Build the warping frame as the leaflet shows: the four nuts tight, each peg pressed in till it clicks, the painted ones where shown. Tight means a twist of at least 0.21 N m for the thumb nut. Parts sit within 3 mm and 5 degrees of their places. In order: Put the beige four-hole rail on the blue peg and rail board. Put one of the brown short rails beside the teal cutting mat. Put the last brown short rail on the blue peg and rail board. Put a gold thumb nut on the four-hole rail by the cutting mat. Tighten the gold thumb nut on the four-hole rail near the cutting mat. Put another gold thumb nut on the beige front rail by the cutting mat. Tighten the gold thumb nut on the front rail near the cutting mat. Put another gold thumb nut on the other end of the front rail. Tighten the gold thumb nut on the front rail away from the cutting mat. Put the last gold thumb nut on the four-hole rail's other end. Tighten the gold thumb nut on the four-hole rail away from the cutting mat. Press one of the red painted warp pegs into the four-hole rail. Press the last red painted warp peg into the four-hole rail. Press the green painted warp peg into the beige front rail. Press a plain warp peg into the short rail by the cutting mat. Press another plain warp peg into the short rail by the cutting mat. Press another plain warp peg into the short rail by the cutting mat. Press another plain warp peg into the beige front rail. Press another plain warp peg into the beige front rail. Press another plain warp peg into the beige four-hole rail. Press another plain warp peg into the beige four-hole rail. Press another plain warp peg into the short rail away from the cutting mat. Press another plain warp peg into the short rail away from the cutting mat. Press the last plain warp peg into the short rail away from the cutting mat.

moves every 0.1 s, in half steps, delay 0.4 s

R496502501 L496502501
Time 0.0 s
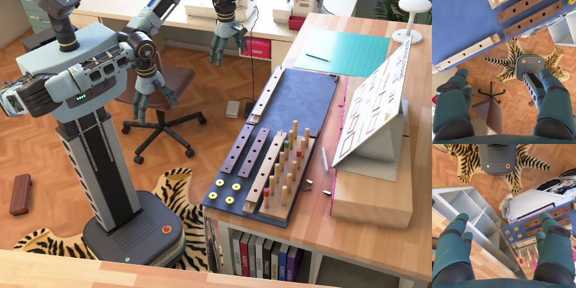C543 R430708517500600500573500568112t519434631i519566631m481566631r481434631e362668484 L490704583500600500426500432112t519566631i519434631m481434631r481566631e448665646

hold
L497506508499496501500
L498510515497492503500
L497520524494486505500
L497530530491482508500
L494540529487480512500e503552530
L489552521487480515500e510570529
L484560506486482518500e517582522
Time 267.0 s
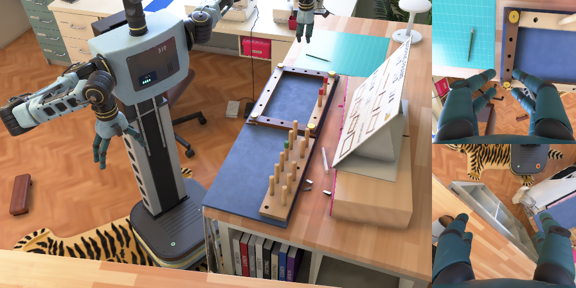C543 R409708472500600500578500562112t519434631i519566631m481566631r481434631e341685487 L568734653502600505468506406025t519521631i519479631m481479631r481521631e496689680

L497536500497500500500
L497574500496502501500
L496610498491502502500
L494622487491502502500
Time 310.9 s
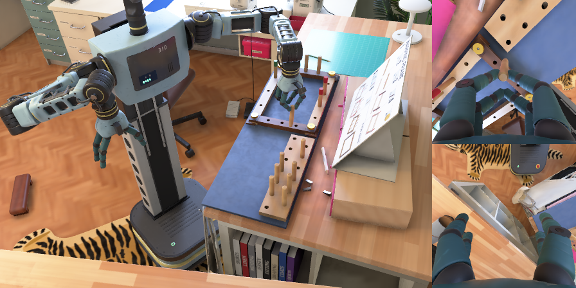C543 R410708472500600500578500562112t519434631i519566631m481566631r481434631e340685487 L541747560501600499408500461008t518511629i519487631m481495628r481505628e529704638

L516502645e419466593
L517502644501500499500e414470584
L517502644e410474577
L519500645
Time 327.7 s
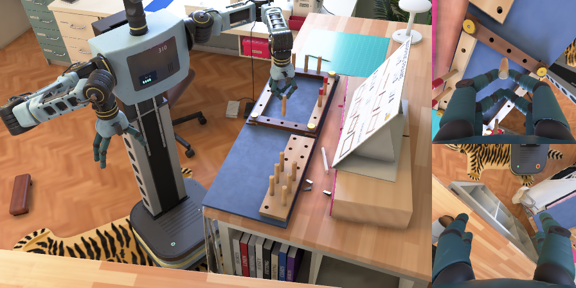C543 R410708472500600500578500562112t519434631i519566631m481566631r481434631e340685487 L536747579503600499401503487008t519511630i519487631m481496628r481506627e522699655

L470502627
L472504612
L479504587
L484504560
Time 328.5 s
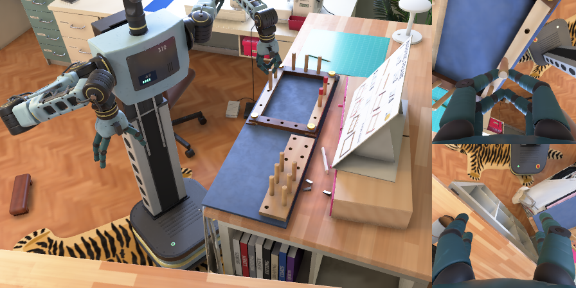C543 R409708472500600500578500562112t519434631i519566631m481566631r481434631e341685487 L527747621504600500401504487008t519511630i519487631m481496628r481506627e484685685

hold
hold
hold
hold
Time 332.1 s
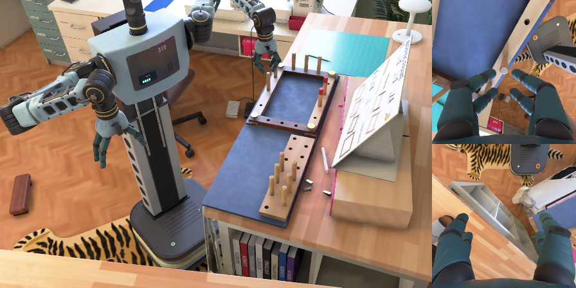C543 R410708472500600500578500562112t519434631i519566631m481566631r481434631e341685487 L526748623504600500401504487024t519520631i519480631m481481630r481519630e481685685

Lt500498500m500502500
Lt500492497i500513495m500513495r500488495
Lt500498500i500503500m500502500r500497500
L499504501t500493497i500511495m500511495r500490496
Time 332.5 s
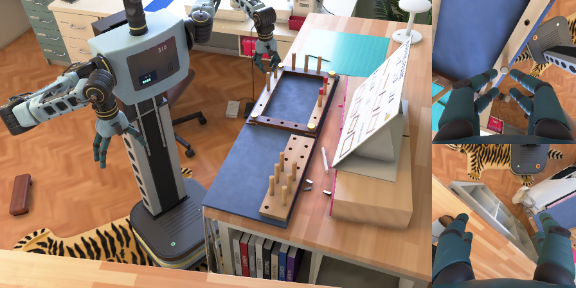C543 R410708472500600500578500562112t519434631i519566631m481566631r481434631e341685487 L526748623504600500401504487017t519516631i519483632m481484631r481517631e481685685

L499508501t500499501i500500502m500501502r500500502
L499512501t500498501i500501502r500499502
L499518501t500499502i500499503m500500503
L499522501t500497501i500503501m500503501r500497501
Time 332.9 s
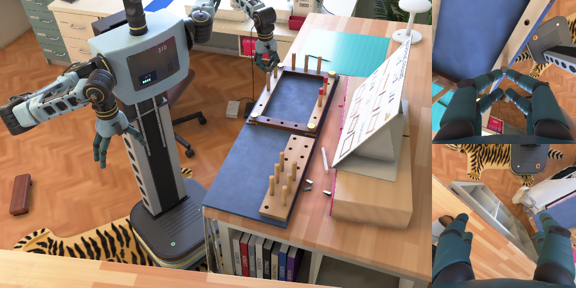C543 R410708472500600500578500562112t519434631i519566631m481566631r481434631e341685487 L526748623504600500401504487005t519511630i519490630m481491630r481510629e481685685

L500526503t500497501i500505500r500496500
L501530501500500500500t500494497i500512495m500512494r500489495
Lt500482489i500529481m500529481r500472482
Lt500473480i500541465m500540465r500461466
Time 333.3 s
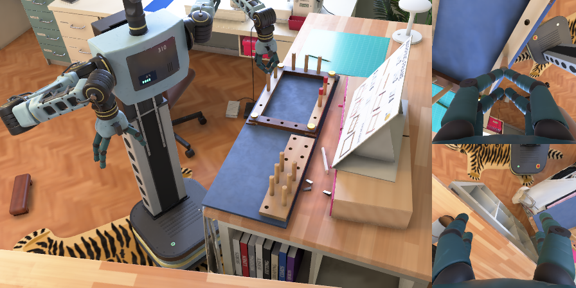C543 R409708472500600500578500562112t519434631i519566631m481566631r481434631e341685487 L526749623504600500401504487000t519507630i519491631m481493631r481509631e481685685

L503522503t500471479i500543463m500541463r500460464
Lm500540463
hold
hold
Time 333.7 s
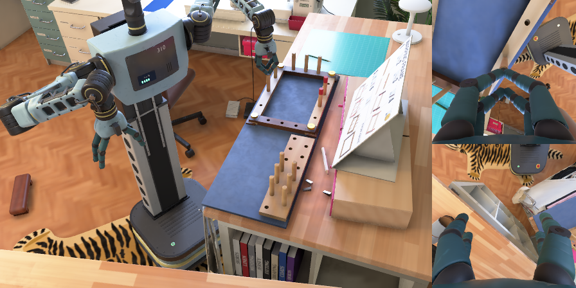C543 R409708472500600500578500562112t519434631i519566631m481566631r481434631e341685487 L526750623505600499401505487000t519506630i519492631m481496631r481506630e481685685

L503510503
L503498503t500471480i500543464m500539464r500461466
L501486501t500478486i500535475m500532475r500469476
L501476499501502501500t500493496i500515492m500511493r500488493
L499470484500510500500t500504501i500499500m500494500r500505501
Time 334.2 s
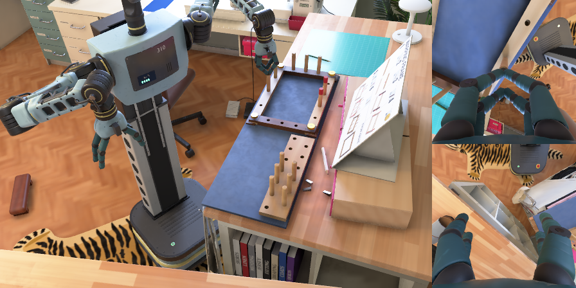C543 R409708472500600500578500562112t519434631i519566631m481566631r481434631e341685487 L526750623505600499401505487000t519506630i519492631m481496630r481505630e480685685

L497472464500518500500t500507501i500495500m500492501r500507501
L500480435500526500500m500493501
L503490408500530503500m500495501r500505501
L507496386500530503500m500497500
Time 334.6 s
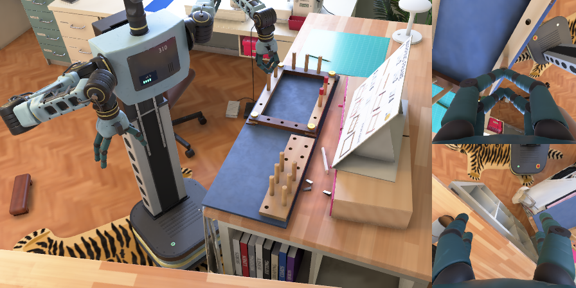C543 R410708472500600500578500562112t519434631i519566631m481566631r481434631e341685487 L527748623504600500401504488000t519507630i519492631m481495630r481506630e481685685

L506500373499528501500t500501500m500498500r500502500
L505500366500526500500i500499500
L502500363499528499500t500501500i500498500m500498500r500502500
L504500361497530500500t500501500
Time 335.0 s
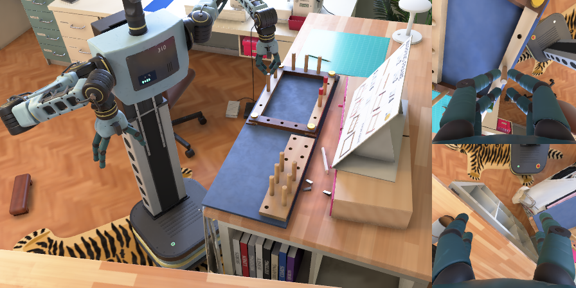C543 R409708472500600500578500562112t519434631i519566631m481566631r481434631e341685487 L527744615504600500400504499009t519513631i519488631m481488631r481512631e490686682

L504502361497534500500t500502500i500498500m500498500r500502500
L504502361499536501500
L504504361500536500500t500502500i500498500m500498500r500502500e569546353
L504502361500536500500i500499500r500501500e552536352
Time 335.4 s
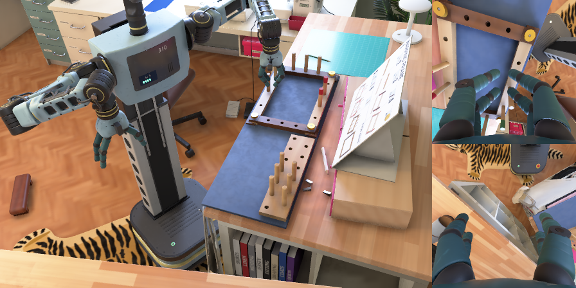C543 R410708472500600500578500562112t519434631i519566631m481566631r481434631e341685487 L528744591502600500402502517012t519514631i519486631m481486631r481514631e511692669

L504502361499536499500t500501500i500498500m500498500r500502500
L505500363499536499500t500501500i500499500r500501500
L503502364499536499500t500501500i500498500r500501500
L505502363499534499500t500501500i500499500m500499500r500501500
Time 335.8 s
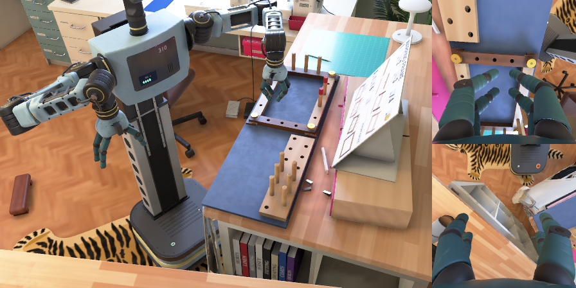C543 R410708472500600500578500562112t519434631i519566631m481566631r481434631e340685487 L529744568501600499407501536016t519516631i519484631m481484631r481516631e526702647

L505502363499532499500t500501500i500499500m500499500
L505504363497530497500t500501500r500501500
L505506366497528497500t500502500i500499500m500498500r500502500
L507508374497528497500m500499500
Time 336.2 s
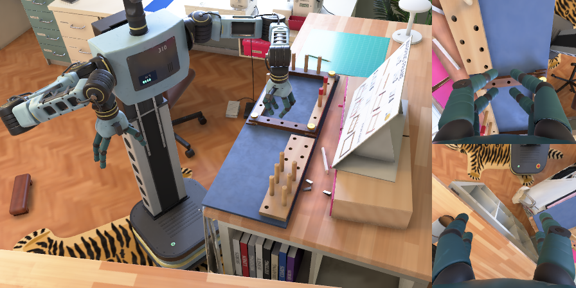C543 R410708472500600500578500562112t519434631i519566631m481566631r481434631e340685487 L530744549500600500414500551019t519517631i519483631m481483631r481517631e531706624

L507512388499530496500i500498500m500498500
L505516414497530497500m500499500
L506518441497526497500i500499500
L504514469497518497500
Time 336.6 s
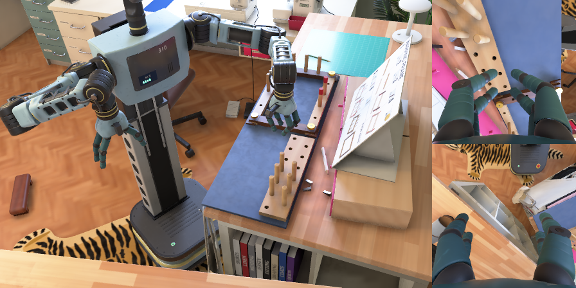C543 R410708472500600500578500562112t519434631i519566631m481566631r481434631e340685487 L531744523499600500425499567022t519519631i519481631m481481631r481519631e529707601

L505508487
hold
hold
hold
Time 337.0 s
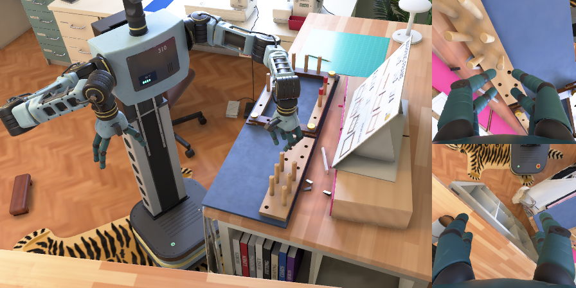C543 R409708472500600500578500562112t519434631i519566631m481566631r481434631e340685487 L532747509499600500437499577024t519520631i519480631m481480631r481520631e522705585

hold
hold
hold
hold
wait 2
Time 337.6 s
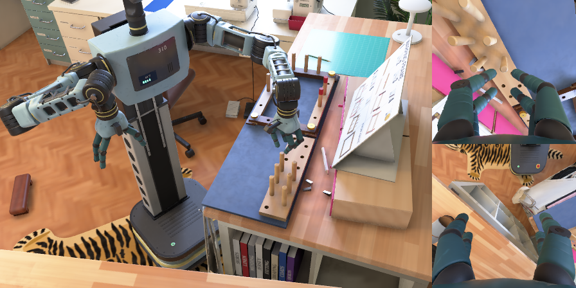C543 R409708472500600500578500562112t519434631i519566631m481566631r481434631e340685487 L532747508500600500439501579024t519520631i519480631m481480631r481520631e521705584

L500512503
L501524504501500501500
L501534504
L501538504
L501536504
L500530503t500495500i500505500m500506500r500494500
L500520503
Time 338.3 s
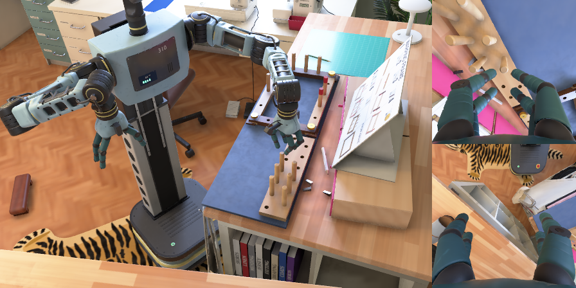C543 R409708472500600500578500562112t519434631i519566631m481566631r481434631e340685487 L533749508500600500439500579024t519520631i519480631m481480631r481520631e521705584

L500514503t500495500i500505500m500506500r500494500
Lt500495500i500505500m500505500r500495500
Lt500494498i500510497m500510497r500490497
L500498503t500483492i500526487m500525487r500475487
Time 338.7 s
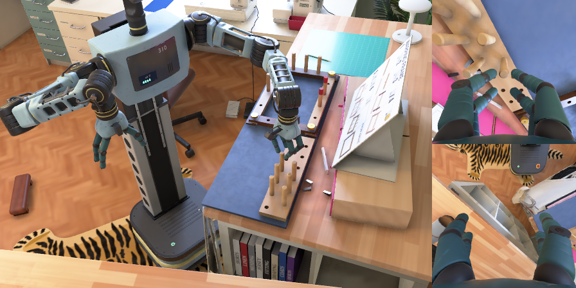C543 R409708472500600500578500562112t519434631i519566631m481566631r481434631e340685487 L533754508500600500439500579019t519517631i519482631m481482631r481517631e521708584

L500490503t500476486i500536476m500534477r500467477
L500474503t500480489i500532480m500525483r500476483
L498460510i500532481m500524485r500476485
L494460546
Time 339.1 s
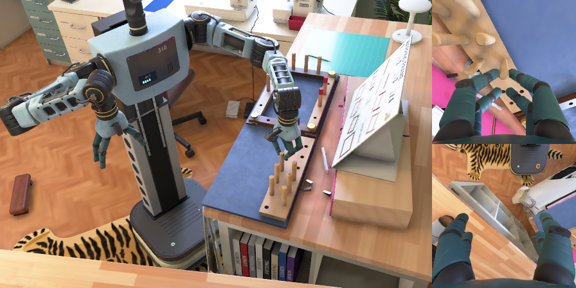C543 R409708472500600500578500562112t519434631i519566631m481566631r481434631e340685487 L533756508500600500439500579011t519513631i519486631m481491630r481509630e521708584

L489466586t500480490i500533480m500525484r500476484
L487478620t500479489i500534478m500526482r500474482
L486488640500500500500
L486496648500500500500
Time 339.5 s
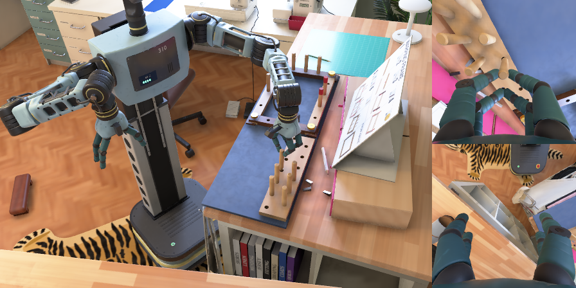C543 R409708472500600500578500562112t519434631i519566631m481566631r481434631e340685487 L533752508500600500439500579009t519512630i519487631m481495628r481505628e521707584

L485500649
L483502648501500501500
L482502646501500501500t500480490i500533479m500525483r500475483
L483502648
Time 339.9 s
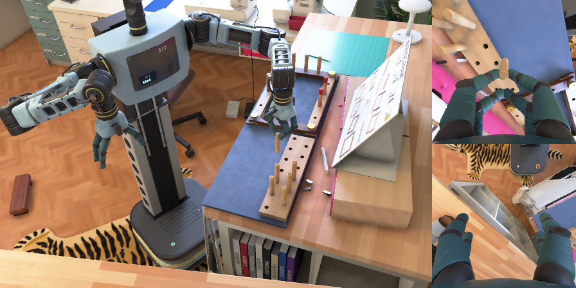C543 R409708472500600500578500562112t519434631i519566631m481566631r481434631e340685487 L531747526501600499439502579008t519511630i519487631m481495628r481505628e528707600

L483504648501500501500
L482504649
L483502648
L482502646501500501500
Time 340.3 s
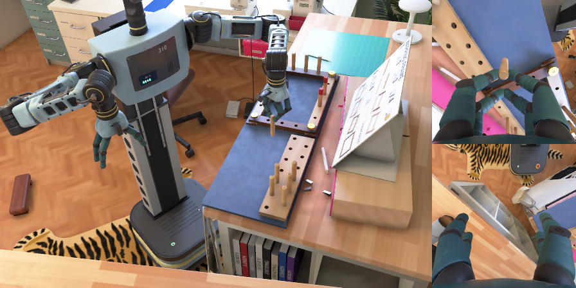C543 R409708472500600500578500562112t519434631i519566631m481566631r481434631e340685487 L529747547501600498439503579008t519511630i519487631m481495628r481505628e531707624

L482502644
L483502632
L483504615e406450602
L487504590500500500500e419466571
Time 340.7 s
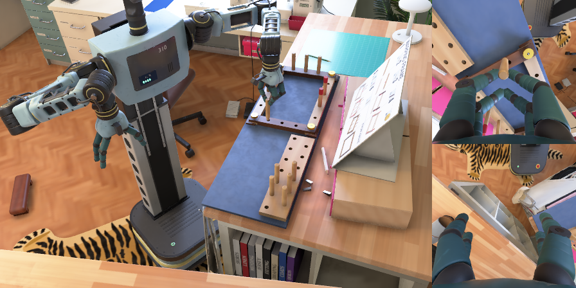C543 R410708472500600500578500562112t519434631i519566631m481566631r481434631e340685487 L526747573501600497439503579008t519512630i519487631m481495628r481505628e526702648

L490504563
L495502537
hold
hold
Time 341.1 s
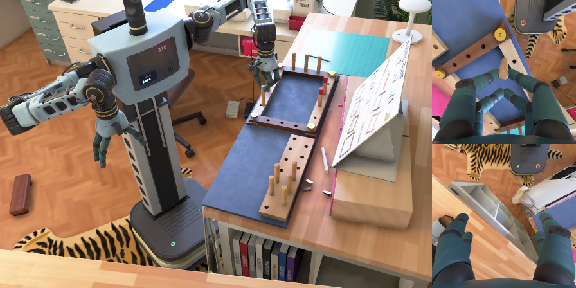C543 R409708472500600500578500562112t519434631i519566631m481566631r481434631e340685487 L523747593501600497439503579008t519512630i519487631m481495628r481505628e512692669

hold
hold
hold
hold
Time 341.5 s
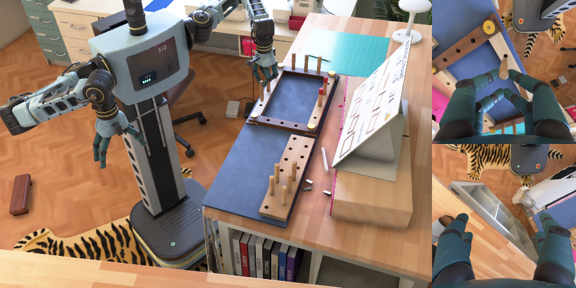C543 R410708472500600500578500562112t519434631i519566631m481566631r481434631e341685487 L523747599502600497439504579008t519512630i519487631m481495628r481505628e504689675

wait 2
L497506500
L494508500
L493512498
L492514497
L492514497
L494514497
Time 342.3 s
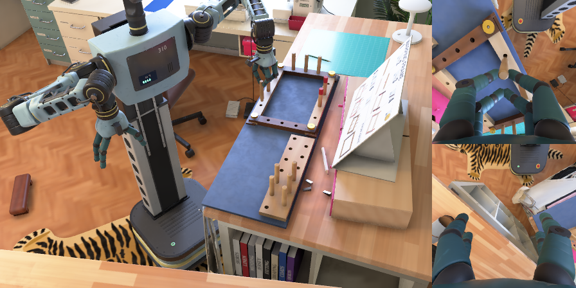C543 R410708472500600500578500562112t519434631i519566631m481566631r481434631e341685487 L523747599501600497439503579008t519512630i519487631m481495628r481505628e503689675

L497514500
L497516500
L499516501
L499516501
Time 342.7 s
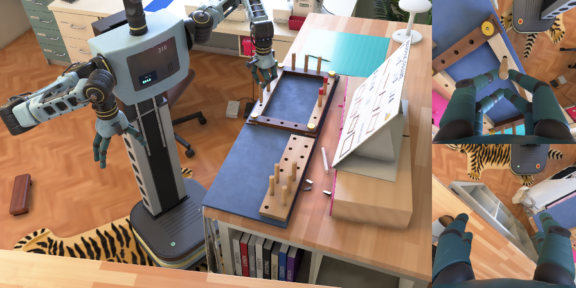C543 R410708472500600500578500562112t519434631i519566631m481566631r481434631e341685487 L522749599501600497439503579008t519512630i519487631m481495628r481505628e504689675

L499514501
L499514501
L499512501
hold
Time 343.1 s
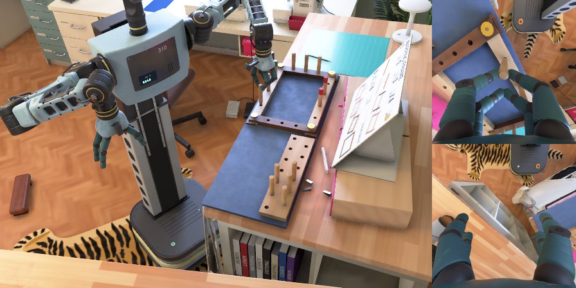C543 R410708472500600500578500562112t519434631i519566631m481566631r481434631e341685487 L521751598501600497439503579008t519511630i519487631m481495628r481505628e504689674

hold
hold
L500516503
L500526506499500501500
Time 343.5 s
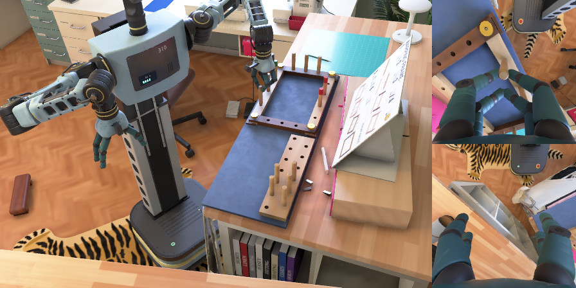C543 R409708472500600500578500562112t519434631i519566631m481566631r481434631e341685487 L521753598501600497439503579008t519511630i519487631m481495628r481505628e505689674

L500530506
L498530504
L500526503i500533479
Lt500486493i500522487m500524485r500476485
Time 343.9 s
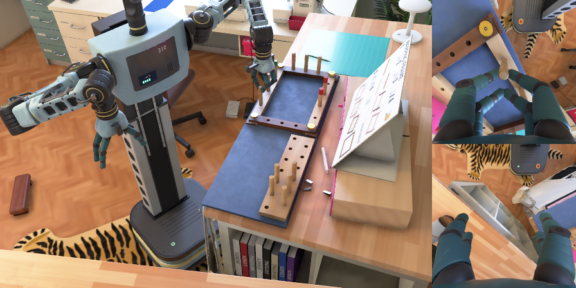C543 R409708472500600500578500562112t519434631i519566631m481566631r481434631e341685487 L521754598501600497439503579008t519511630i519487631m481495628r481505628e505689674

Lt500488494i500519489m500521487r500479487
Lt500504502i500498502m500500501r500500501
Lt500497499i500507497m500509496r500491496
Lt500492496i500515492m500517491r500484491
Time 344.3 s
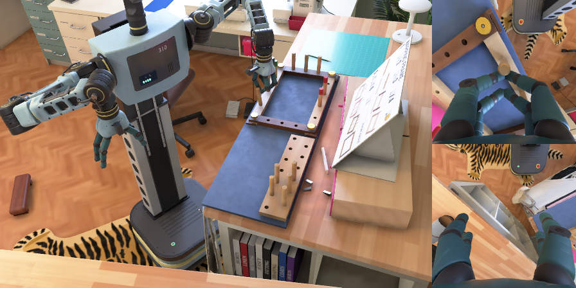C543 R410708472500600500578500562112t519434631i519566631m481566631r481434631e341685487 L522757599500600496439503579000t519506627i519496627m481495628r481505628e505689674

Lt500491496i500514493m500516491r500484491
L497500500t500497499i500506497m500509495r500491495
Lt500507501i500493501m500495500r500505500
L496498498t500513503i500484503m500486502r500514502
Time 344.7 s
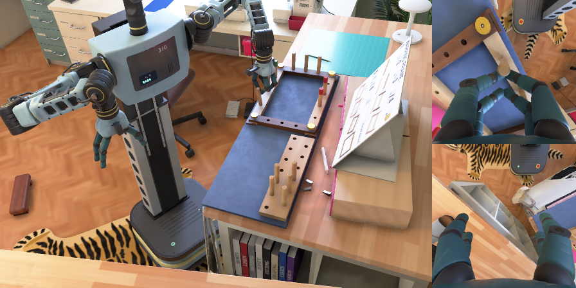C543 R410708472500600500578500562112t519434631i519566631m481566631r481434631e341685487 L522758599501600496439504579000t518507629i519495628m481494629r481506629e505689674

L496498498t500513502i500483503m500485502r500515502
L497498500i500485503m500489502
L499498501i500493501
L500496503i500498500
L499490501i500501500
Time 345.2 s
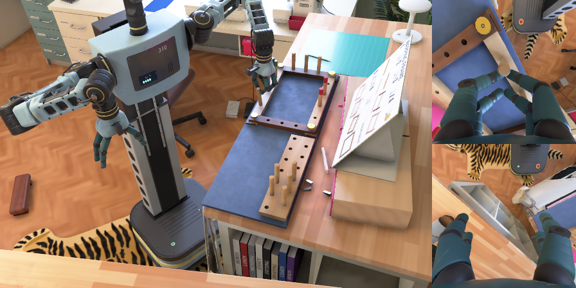C543 R410708472500600500578500562112t519434631i519566631m481566631r481434631e341685487 L522757599501600496439504579007t518513630i519490629m481490629r481510629e505689674

L499476501
L499460501i500501500m500501500r500499500
L497448503t500496499i500507498m500507498r500493498
L496446501500498500500t500501500i500501500m500501500r500499500
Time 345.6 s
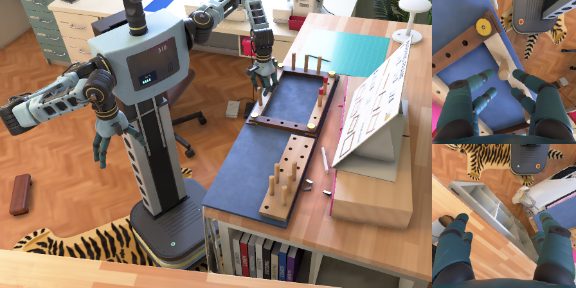C543 R410708472500600500578500562112t519434631i519566631m481566631r481434631e340685487 L521757599501600496439503579028t518521631i519477631m481480631r481521631e505689674

L494460500504490502500t500495499i500508498m500508498r500493498
L494478500510480502500t500501501i500498501m500497501r500503501
L497492500
L499498501506488500500t500502501m500495501
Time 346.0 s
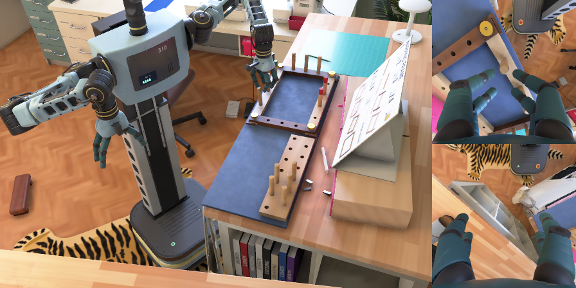C543 R410708472500600500578500562112t519434631i519566631m481566631r481434631e341685487 L521751599501600496439504579025t518521631i519480631m481481631r481520631e504688675

hold
L499502501
hold
hold
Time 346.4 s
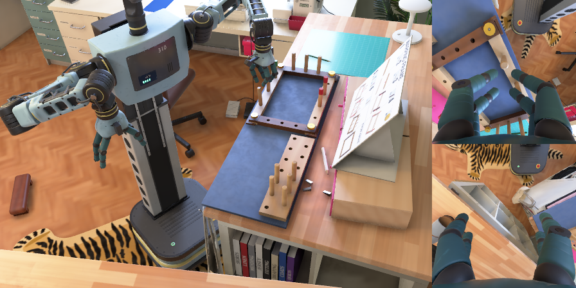C543 R410708472500600500578500562112t519434631i519566631m481566631r481434631e341685487 L521745599500600499434501575022t518520631i519482631m481483631r481518630e505689674

hold
hold
hold
hold
